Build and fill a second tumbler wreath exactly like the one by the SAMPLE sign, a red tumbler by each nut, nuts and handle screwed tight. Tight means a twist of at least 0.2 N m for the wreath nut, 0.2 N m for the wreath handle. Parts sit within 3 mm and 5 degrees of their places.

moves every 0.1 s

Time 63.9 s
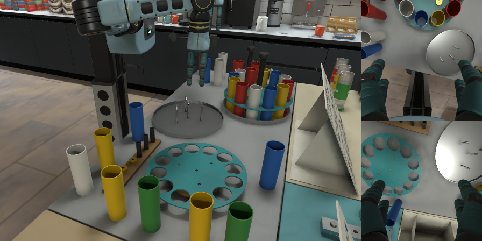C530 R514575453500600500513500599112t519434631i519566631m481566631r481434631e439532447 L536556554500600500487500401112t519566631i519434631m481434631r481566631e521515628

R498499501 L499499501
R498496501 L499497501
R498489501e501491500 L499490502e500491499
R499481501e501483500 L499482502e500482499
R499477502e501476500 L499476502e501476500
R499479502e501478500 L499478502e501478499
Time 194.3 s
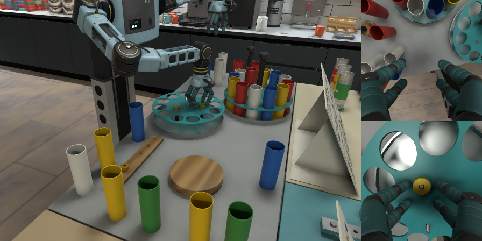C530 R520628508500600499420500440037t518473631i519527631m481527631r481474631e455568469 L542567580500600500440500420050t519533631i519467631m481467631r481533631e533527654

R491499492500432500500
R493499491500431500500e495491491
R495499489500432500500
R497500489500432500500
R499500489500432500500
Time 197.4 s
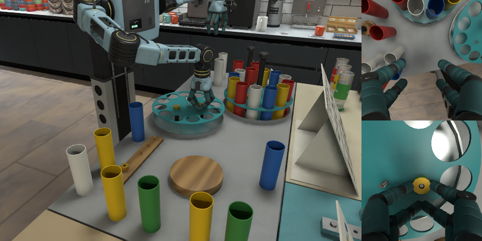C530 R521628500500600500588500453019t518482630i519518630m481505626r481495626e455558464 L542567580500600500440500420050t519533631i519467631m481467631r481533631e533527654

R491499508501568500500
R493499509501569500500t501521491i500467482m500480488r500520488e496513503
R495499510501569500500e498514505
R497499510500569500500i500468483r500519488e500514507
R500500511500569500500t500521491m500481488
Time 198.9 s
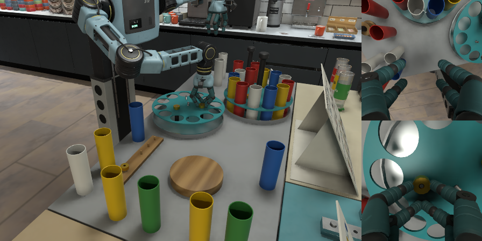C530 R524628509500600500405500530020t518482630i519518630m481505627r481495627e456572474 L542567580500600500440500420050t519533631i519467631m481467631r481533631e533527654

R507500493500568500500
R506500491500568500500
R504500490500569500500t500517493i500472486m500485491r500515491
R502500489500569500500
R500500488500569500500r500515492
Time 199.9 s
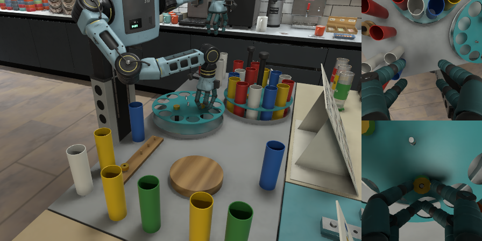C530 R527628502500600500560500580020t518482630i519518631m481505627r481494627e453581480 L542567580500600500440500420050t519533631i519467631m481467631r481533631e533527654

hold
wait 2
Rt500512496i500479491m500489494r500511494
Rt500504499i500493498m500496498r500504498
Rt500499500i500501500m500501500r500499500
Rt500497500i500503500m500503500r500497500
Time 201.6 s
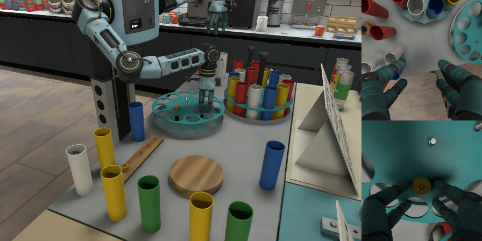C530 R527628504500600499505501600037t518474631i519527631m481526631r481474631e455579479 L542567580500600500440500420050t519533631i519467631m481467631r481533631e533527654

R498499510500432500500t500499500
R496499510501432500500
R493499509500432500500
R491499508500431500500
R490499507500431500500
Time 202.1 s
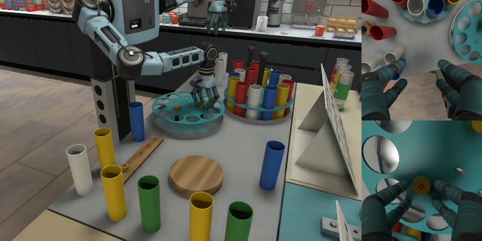C530 R526628508500600499426500567038t518473631i519527631m481526631r481474631e456574476 L542567580500600500440500420050t519533631i519467631m481467631r481533631e533527654

R489499504500432500500
R489499502500432500500
R488499500501432500500e496492489
R488499498500432500500e495492489
R488499497500432500500
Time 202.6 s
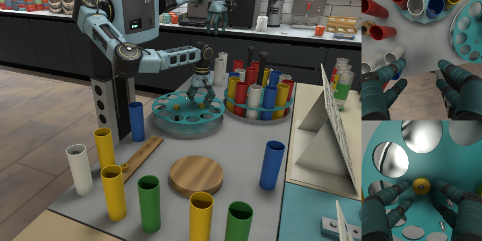C530 R522628509500600500403500476038t518473631i519527631m481526631r481474631e455570471 L542567580500600500440500420050t519533631i519467631m481467631r481533631e533527654

R489499495500432500500
R491500493500432500500
R492500491500431500500
R494500490500431500500
R496499489500432500500
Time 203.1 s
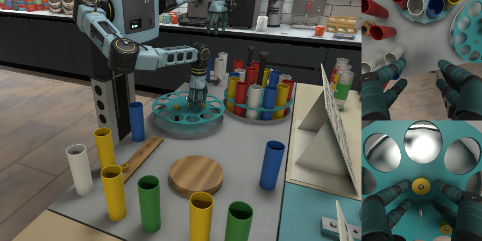C530 R519628506500600500466500406038t518473631i519527631m481526631r481474631e453565466 L542567580500600500440500420050t519533631i519467631m481467631r481533631e533527654

R498499489500432500500
R500499489500432500500
R502499490500432500500
R503500491500435500500
R503499494500453500500
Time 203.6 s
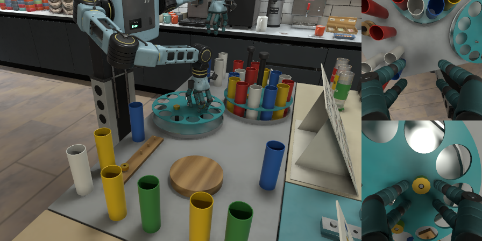C530 R519628501500600500565500424038t518473631i519527631m481526631r481474631e454560464 L542567580500600500440500420050t519533631i519467631m481467631r481533631e533527654

hold
R500499499
hold
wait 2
Rt500505500i500496500m500495500r500504500
hold
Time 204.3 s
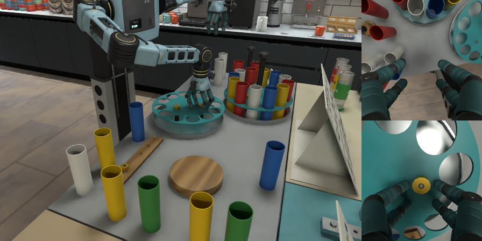C530 R520628501500600500575500434034t518476631i519525631m481524631r481476631e454559464 L542567580500600500440500420050t519533631i519467631m481467631r481533631e533527654

Rt500505500i500496500r500504500
Rt500505500i500496500m500495500r500504500
Rt500505500i500496500m500496500r500504500
Rt500505500i500496500m500496500r500504500
Rt500500499i500496500m500496500r500504500
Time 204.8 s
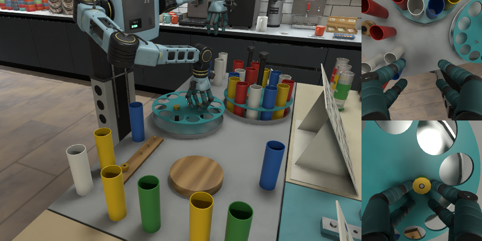C530 R520628501500600500575500434023t518481632i519520631m481518631r481481631e454559464 L542567580500600500440500420050t519533631i519467631m481467631r481533631e533527654

Rt500499499i500501500m500496500r500504500
Ri500501500m500496500r500504500
Rm500496500r500504500
Rm500496500r500504500
Rt500499500m500496500r500504500
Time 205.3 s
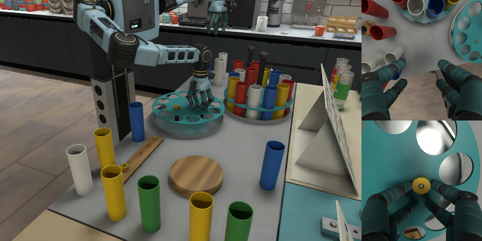C530 R520628501500600500575500434026t518479631i519521631m481512631r481487631e454559464 L542567580500600500440500420050t519533631i519467631m481467631r481533631e533527654

Rm500496500r500504500
Rm500496500r500504500
Rm500496500r500504500
Rm500496500r500499500
Ri500498500m500499500r500501500
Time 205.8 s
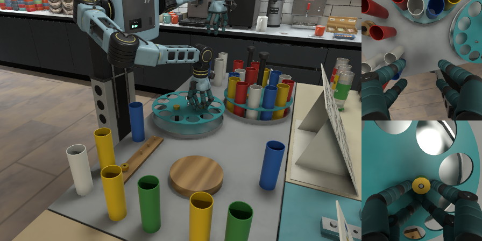C530 R520628501500600500575500434027t518478631i519521631m481507631r481491631e454559464 L542567580500600500440500420050t519533631i519467631m481467631r481533631e533527654

Rt500511496i500482493m500485492r500516492
Rt500504500i500495500m500498500r500504500
Rt500498501i500501501m500499501r500503501
Rt500499500i500499500m500499500r500502500
Rt500511496i500481493m500483491r500516491
Rt500522490i500466482m500469478r500530479
Rt500527487i500460474m500463469r500536470
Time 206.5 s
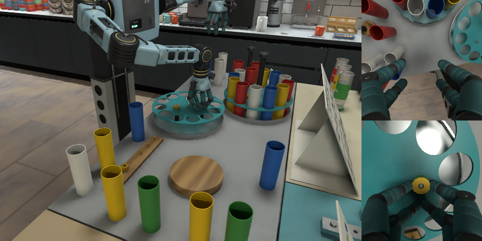C530 R520628501500600500575500434020t518481630i519517631m481505630r481495630e454559464 L542567580500600500440500420050t519533631i519467631m481467631r481533631e533527654

R497499502500512500500t500526487
R495499505500534500500t500526487i500461474
R494499508500554500500
R494499510500566500500e497513504
R496499511501570500500
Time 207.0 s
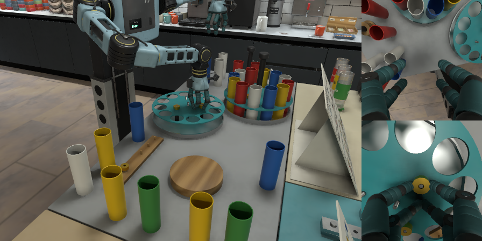C530 R519628503500600499535500406019t518482629i519517631m481504630r481495630e454561464 L542567580500600500440500420050t519533631i519467631m481467631r481533631e533527654

R498499511501571500500
R501499511500571500500
R503499510500571500500
R505499509500572500500
R507499508500572499500
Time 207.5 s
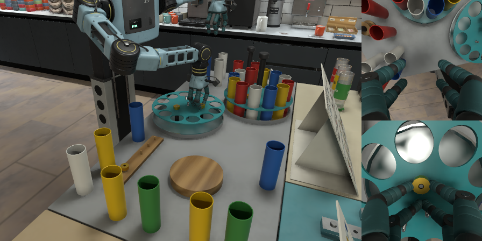C530 R519628507499600500439500421019t518482629i519517631m481504630r481495630e454567468 L542567580500600500440500420050t519533631i519467631m481467631r481533631e533527654

R509499506500572499500
R510499504500571500500
R510499501500571500500
R510499499500571500500e504513514
R510499496500572499500
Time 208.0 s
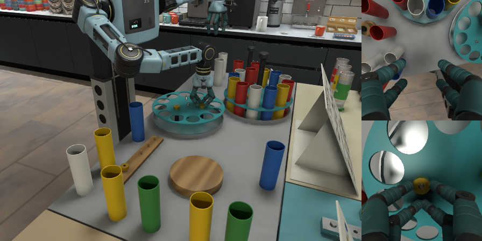C530 R523628509499600500401499511019t518482629i519517631m481504630r481495630e456571473 L542567580500600500440500420050t519533631i519467631m481467631r481533631e533527654

R509499494500572499500
R508499492500572500500
R506499490500571500500
R504499489499571500500
R502499488499571500500
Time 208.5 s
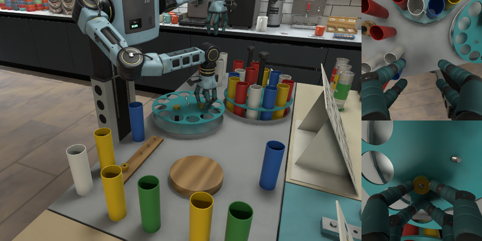C530 R527628507500600501458499591019t518482629i519517631m481504630r481495630e456576477 L542567580500600500440500420050t519533631i519467631m481467631r481533631e533527654

R500499490499559500500
R499499493500538500500
hold
hold
Rt502525488i499460473
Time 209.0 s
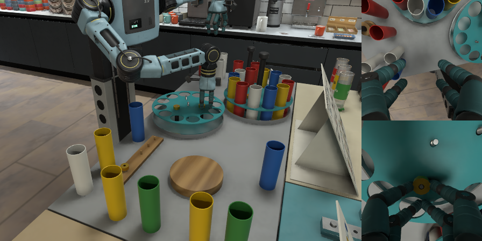C530 R527628504500600501510499600019t517482629i519517631m481504630r481495630e455578478 L542567580500600500440500420050t519533631i519467631m481467631r481533631e533527654

hold
Rt501520492i499468482m500471479r500528480
Rt500507498i500488496m500489495r500511495
Rt500499500i500501500m500501500r500499500
Rt500497500i500503500m500503500r500497500
Rt500495500i500504500m500505500r500495500
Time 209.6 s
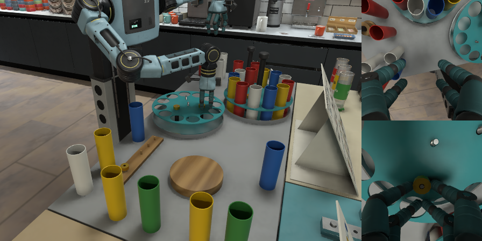C530 R527628504500600500510500599025t517480630i519521631m481507631r481493631e455578478 L542567580500600500440500420050t519533631i519467631m481467631r481533631e533527654

Rt501481500i500516499m500525500r500476500
Rt501483501i500520499m500527500r500474501
Rt501491501i500511500
Ri500503500
hold
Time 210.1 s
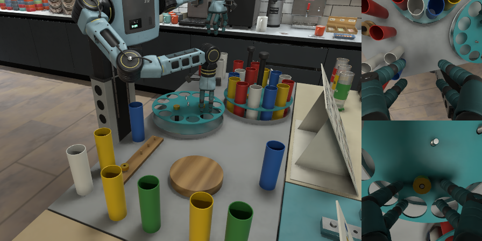C530 R528628504500600500510500599056t518464631i519537631m481533631r481467631e455578478 L542567580500600500440500420050t519533631i519467631m481467631r481533631e533527654

R499497500m500502500r500498500
R499482500i500499500
R496465497r500499500
R485451486500498500500e495479475
R470447474500495500500e483467457
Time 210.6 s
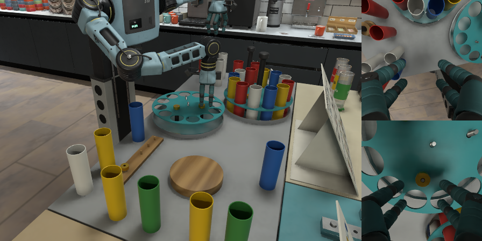C530 R527619503500600500510500600055t518465631i519536631m481535631r481466631e455575476 L542567580500600500440500420050t519533631i519467631m481467631r481533631e533527654

R457452462500493500500e468460446
R447462455500493501500e456461447 L498499499
R442476450500494501500e445472455
R439487448501495502500
R437494446501496502500
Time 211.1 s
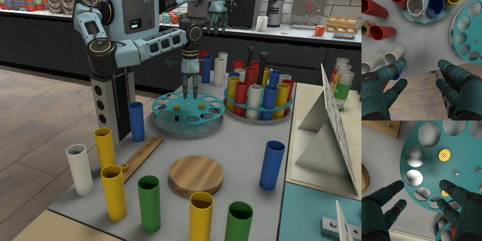C530 R507605485502600500501500600055t518465631i519535631m481535631r481465631e437562455 L542567580500600500440500420050t519533631i519467631m481467631r481533631e533527654

R436497445
R436498444500498501500
R437498444500500501500
R436498445
R436497445500502501500
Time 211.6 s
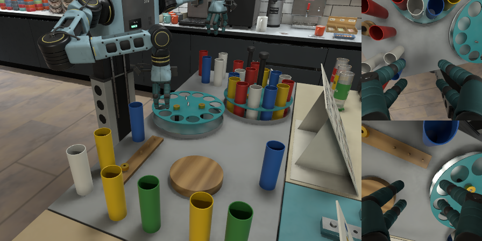C530 R482604461501600500499500600055t518465631i519535631m481535631r481465631e407555448 L542567580500600500440500420050t519533631i519467631m481467631r481533631e533527654

R437497445500503501500
R437497445499504501500
R438498445499505501500
R439497446499505501500
R444497451499505501500
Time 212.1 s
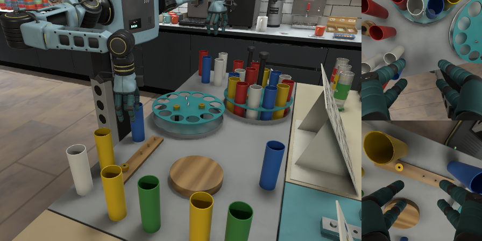C530 R457603438501600500504500600055t518465631i519535631m481535631r481465631e382541453 L542567580500600500440500420050t519533631i519467631m481467631r481533631e533527654

R450498457499504501500
R461498466499504500500
R471498475
R482499486
R491499494
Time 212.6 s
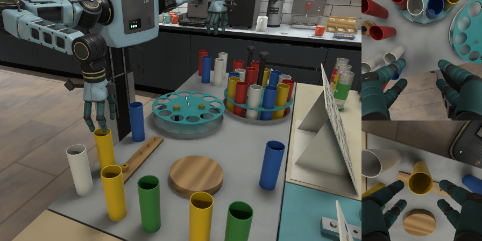C530 R442602423501600500509500600055t518465631i519535631m481535631r481465631e374533457 L542567580500600500440500420050t519533631i519467631m481467631r481533631e533527654

hold
hold
hold
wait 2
R501499502
hold
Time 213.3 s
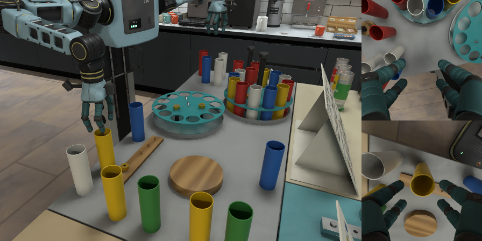C530 R441602423500600500509500600055t518465631i519535631m481535631r481465631e374533457 L542567580500600500440500420050t519533631i519467631m481467631r481533631e533527654

hold
hold
R499500501
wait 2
R499510501
R499519502
R499523502
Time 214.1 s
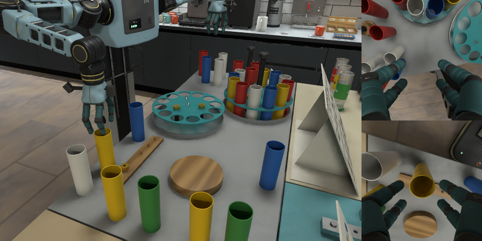C530 R441605423500600500509500600055t518465631i519535631m481535631r481465631e375533457 L542567580500600500440500420050t519533631i519467631m481467631r481533631e533527654

R499521501
R500522501500500500500
R499525501
R500524501
R499518501
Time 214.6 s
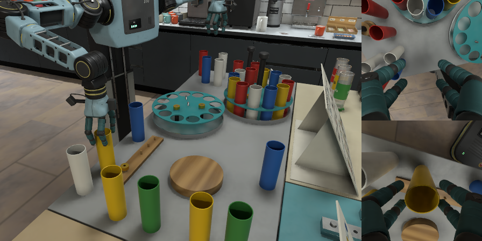C530 R441614423500600500509500600055t518465631i519535631m481535631r481465631e377536456 L542567580500600500440500420050t519533631i519467631m481467631r481533631e533527654

R499510501
R499504501
hold
hold
Rt500506500i500494500m500494500r500506500
Rt500512500i500488500m500488500r500512500
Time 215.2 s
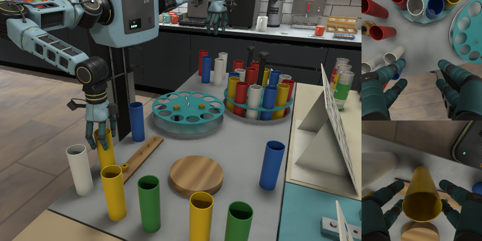C530 R441618423500600500509500600052t518466631i519534631m481534631r481466631e377537456 L542567580500600500440500420050t519533631i519467631m481467631r481533631e533527654

Rt500503500i500498500m500498500r500502500
Rt500508498i500486497m500487497r500514497
Rt500518494i500472490m500472490r500528490
Rt500528489i500459480m500459480r500541480
R500498501t500527489i500460480m500461480r500540479
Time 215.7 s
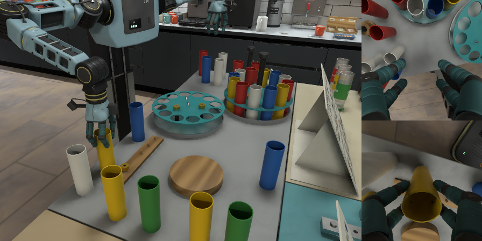C530 R441618423500600500509500600034t519475630i519525630m481524630r481477630e377537456 L542567580500600500440500420050t519533631i519467631m481467631r481533631e533527654

R500491501t500525490i500462481m500464482r500536481
R500482501t500522492i500465484m500467485r500533484
R499472501t499521493i500467485m500469486r500531485
R500468505t499520493i500468486m500471487r500530486
R506473524t499519494i500469487m500472488r500529487
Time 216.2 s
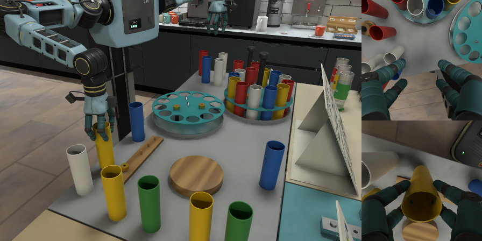C530 R441612423500600500509500600033t519476630i519525630m481523630r481477630e376534457 L542567579500600500440500420050t519533631i519467631m481467631r481533631e533527654

R513483545i500470488r500528488
R517500556m500473489
R517514554t499518494i500471488r500527488
R513522542501499500500
R508523528
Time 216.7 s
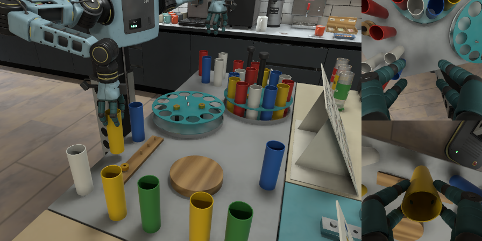C530 R447611442500600499509501600034t519475630i519525630m481523630r481477630e375534457 L542567580500600500440500420050t519533631i519467631m481467631r481533631e533527654

R503516516
hold
R500502503
hold
hold
hold
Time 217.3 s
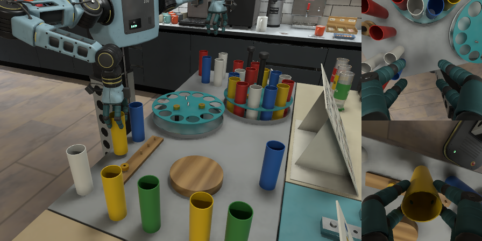C530 R448615445500600500508500600034t519475630i519525630m481523630r481477630e376535456 L542567580500600500440500420050t519533631i519467631m481467631r481533631e533527654

hold
R499502501
R499505501
R499508501
R499508501
R499506501
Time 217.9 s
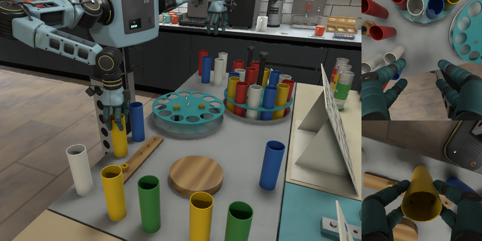C530 R448617445500600500508500600034t519475630i519525630m481523630r481477630e377536456 L542567580500600500440500420050t519533631i519467631m481467631r481533631e533527654

hold
Ri501471488m501473489r501527488
Ri501471488m501473489r501527488
Ri501471488m501473489r501527488
Ri501471488m501473489r501527488
Rt499509498i501485496m501486496r501514496
Rt500499500i500499500m500499500r500499500
Rt500498500i500502500m500502500r500498500
Rt500496500i500504500m500504500r500497500
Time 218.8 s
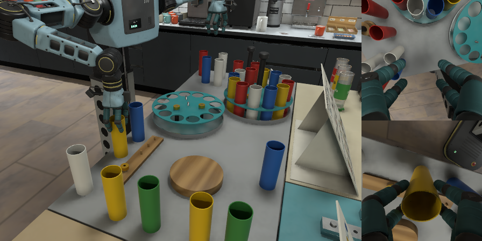C530 R448618445500600500508500600038t519473630i519527631m481525631r481475631e377536456 L542567580500600500440500420050t519533631i519467631m481467631r481533631e533527654

Rt500492500i500508500m500509500r500491500
Rt499491501i500509500m500511500r500489500
Rt499495501i500506500m500507500r500492500
Ri500502500
R500493501r500499500
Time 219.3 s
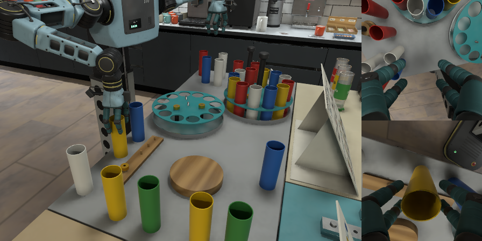C530 R448618445500600500508500600055t518465631i519535631m481534631r481465631e377536456 L542567580500600500440500420050t519533631i519467631m481467631r481533631e533527654

R500482501
R500468501
R500457501
R500455498500492500500
R501460494500478500500
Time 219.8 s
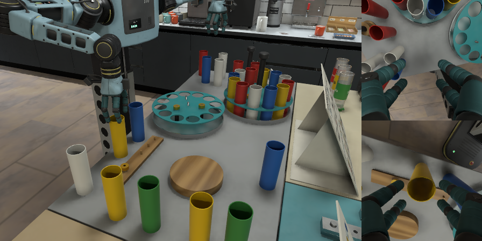C530 R448606445500600500507500600054t518465631i519535631m481535631r481465631e374532457 L542567580500600500440500420050t519533631i519467631m481467631r481533631e533527654

R502470489500464500500
R502479486500455500500
R502487485500452501500
R502491486500452501500
R503494486500452500500
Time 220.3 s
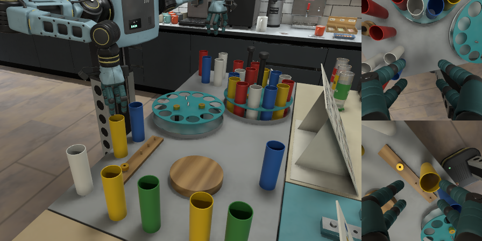C530 R449597440500600500450500587054t518465631i519535631m481535631r481465631e375533457 L542567580500600500440500420050t519533631i519467631m481467631r481533631e533527654

R503495486500452500500
R502498486499452500500
R502500486499452500500
R502502486499452499500
R503503486500452499500
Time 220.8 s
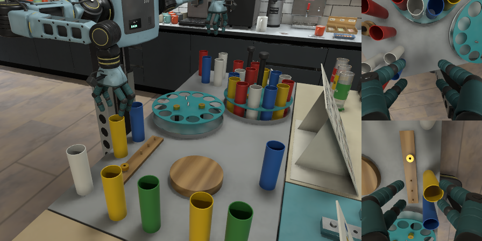C530 R451596434500600500406500535054t518465631i519535631m481535631r481465631e378535455 L542567580500600500440500420050t519533631i519467631m481467631r481533631e533527654

R503505486500452500500
R502506486499452500500
R502509486499452500500
R502512486499452499500
R502515487499455500500
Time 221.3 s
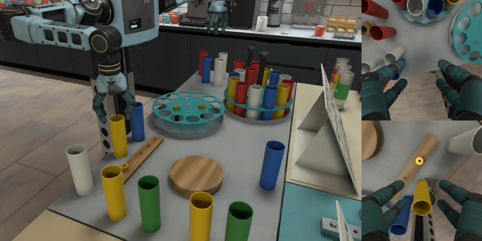C530 R452599427500600500405500467054t518465631i519535631m481535631r481465631e380539454 L542567580500600500440500420050t519533631i519467631m481467631r481533631e533527654

R502517489500461500500
R501521492499472500500
R500526496500484500500
R500536499
R500548501
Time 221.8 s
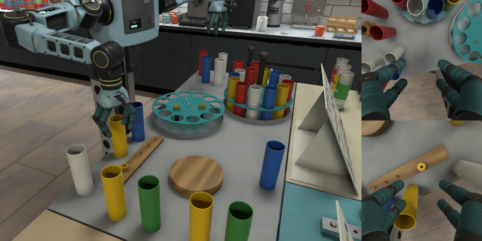C530 R453609424499600501425500434054t518465631i519535631m481535631r481465631e383543452 L542567580500600500440500420050t519533631i519467631m481467631r481533631e533527654

R499553502e508512497
R499549501499500499500
R499538501
R499527501
R499517502
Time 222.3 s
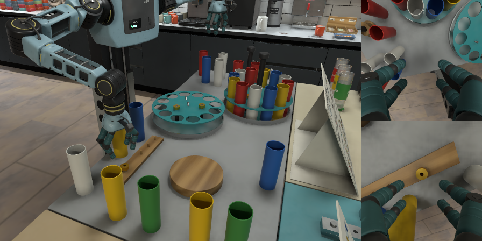C530 R453628424500600501425500434054t518465631i519535631m481535631r481465631e386547452 L542567579500600500440500420050t519533631i519467631m481467631r481533631e533527654

R499508501
hold
hold
hold
R499507501t500505500i500495500m500495500r500505500
